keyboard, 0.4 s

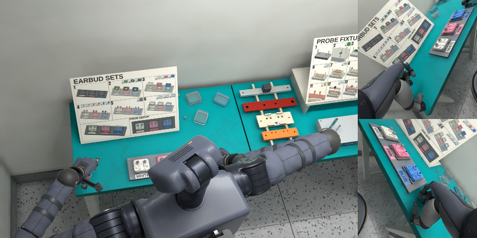R 266 1657 755, 0 100 0, -65 0 76, 13, tips 18 27 106, 17 66 108, 7 43 74, -10 40 66, -22 39 60. L -218 1581 667, 0 100 0, -33 0 -94, 32, tips 16 -14 108, 16 -79 109, 6 -43 74, -10 -40 66, -21 -39 60. Base. Camera 1659, 6 86 51, 100 -7 0

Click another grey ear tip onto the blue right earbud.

R> f6 L> x1
